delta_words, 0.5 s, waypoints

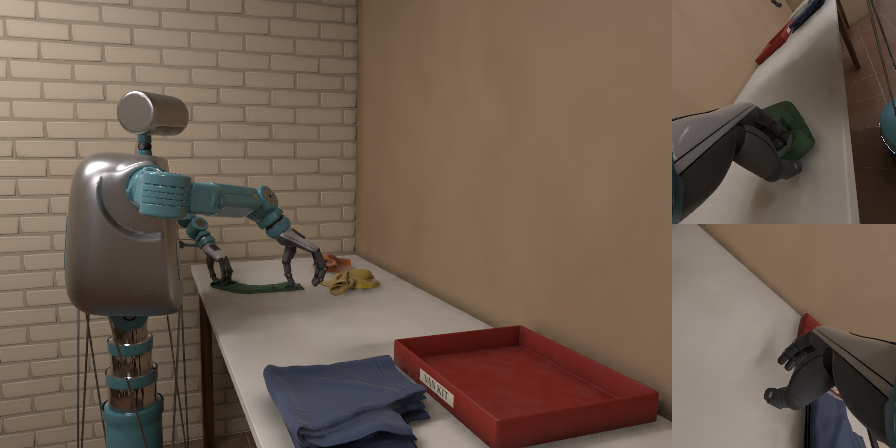R -80 336 1370, 0 100 0, 99 0 17, 42, tips 16 19 124, 21 75 125, 4 75 125. L -425 498 2027, 11 99 -8, -82 13 56, 30, tips 15 -24 125, 21 -69 125, 4 -69 125. Base. Camera 520, 0 14 99, 100 -1 0

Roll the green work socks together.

R right 0 open 1t500500500i500500499m500500500 L down 4 close 7t500494500i500505500m500504500 B500500500
